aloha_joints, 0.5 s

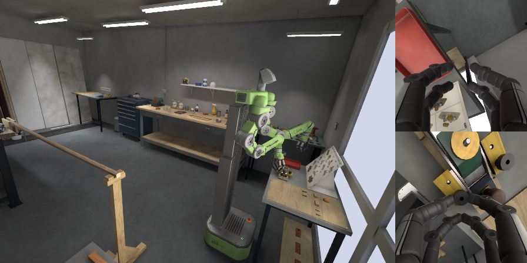R joints -63 -35 72 67 118 133 -133, 281 76 47, 19 -12 -97, 79 -56 23, 17, tips 18 -16 145, 18 17 146, -18 5 146, -18 -4 146. L joints 38 1 58 58 108 162 -53, 441 475 135, 0 0 -100, 54 84 0, 26, tips 18 21 146, 18 -21 147, -18 -21 147, -18 21 147. Torso joints 802. Base. Camera 278 -1432 766, -44 84 -32, 87 49 8
[0.656, 0.025, 1.013, 1.009, 1.884, 2.821, -0.919, 0.20, 0.018, 0.021, 0.146, 0.018, -0.021, 0.147, -0.018, -0.021, 0.147, -0.018, 0.021, 0.147, -1.108, -0.615, 1.264, 1.169, 2.053, 2.315, -2.330, 0.13, 0.018, -0.016, 0.145, 0.018, 0.017, 0.146, -0.018, 0.005, 0.146, -0.018, -0.004, 0.146, 0.802, 0.000, 0.000, 0.000]

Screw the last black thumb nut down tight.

[0.655, 0.028, 1.009, 1.009, 1.885, 2.820, -0.918, 0.20, 0.018, 0.021, 0.146, 0.018, -0.021, 0.147, -0.018, -0.021, 0.147, -0.018, 0.021, 0.147, -1.088, -0.573, 1.183, 1.243, 2.079, 2.347, -1.996, 0.01, 0.018, 0.008, 0.132, 0.018, -0.022, 0.123, -0.018, -0.033, 0.118, -0.018, 0.035, 0.117, 0.802, 0.000, 0.000, 0.000]
